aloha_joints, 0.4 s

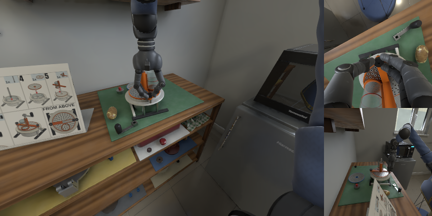R joints 140 27 -108 120 -73 41 101, 576 -50 142, 0 1 -100, 16 99 1, 13, tips 0 -19 176, 15 14 177, -15 18 178. Torso joints 398. Base. Camera 140 -21 387, 78 -15 -61, -20 -98 0
[2.440, 0.477, -1.885, 2.094, -1.268, 0.708, 1.766, 0.09, 0.000, -0.019, 0.176, 0.015, 0.014, 0.177, -0.015, 0.018, 0.178, 0.398, 0.000, 0.000, 0.000]

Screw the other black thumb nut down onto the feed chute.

[2.418, 0.479, -1.854, 2.090, -1.297, 0.703, 2.521, 0.00, 0.000, 0.001, 0.167, 0.015, 0.000, 0.172, -0.015, 0.001, 0.171, 0.398, 0.000, 0.000, -0.001]
